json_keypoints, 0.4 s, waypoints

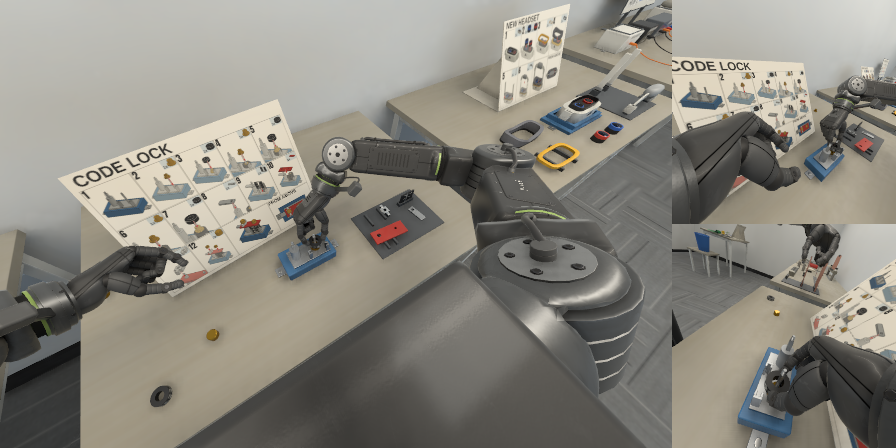R 385 -142 68, -38 6 -92, 14 99 0, 15, tips 13 21 104, 13 58 105, 5 38 53, -9 36 47, -18 35 43. L 372 103 193, -26 -72 -64, -94 34 0, 13, tips 13 -21 104, 13 -58 105, 5 -36 62, -8 -34 55, -18 -33 50. Base. Camera 114 -37 549, 48 -29 -83, -52 -86 0
{"right": {"points": [430.2, -149.1, 179.0, 382.1, -159.4, 68.2, 387.1, -125.3, 68.2], "thumb": [13.4, 20.8, 104.0], "index": [13.2, 58.2, 105.1], "middle": [5.3, 37.6, 53.1], "ring": [-8.7, 36.0, 46.7], "little": [-18.3, 35.2, 43.0]}, "left": {"points": [403.3, 189.4, 270.2, 356.5, 108.6, 192.9, 387.5, 97.4, 193.0], "thumb": [13.0, -21.5, 104.2], "index": [12.7, -57.8, 105.1], "middle": [5.3, -36.3, 62.3], "ring": [-8.4, -34.0, 55.3], "little": [-18.3, -32.9, 49.7]}, "base": [0.0, 0.0, 0.000]}

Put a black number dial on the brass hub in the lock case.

{"right": {"points": [429.1, -147.8, 178.0, 384.1, -150.6, 66.4, 386.6, -130.7, 66.6], "thumb": [14.6, 31.8, 101.2], "index": [14.4, 47.3, 102.5], "ring": [-8.9, 35.3, 47.0], "little": [-18.0, 35.2, 43.2]}, "left": {"points": [403.4, 189.6, 270.1, 356.5, 108.8, 192.9, 387.7, 97.5, 192.9], "thumb": [12.5, -22.1, 104.3], "index": [12.5, -57.7, 105.1], "middle": [5.2, -36.3, 62.0], "ring": [-8.5, -34.1, 54.9], "little": [-18.2, -32.9, 49.7]}}
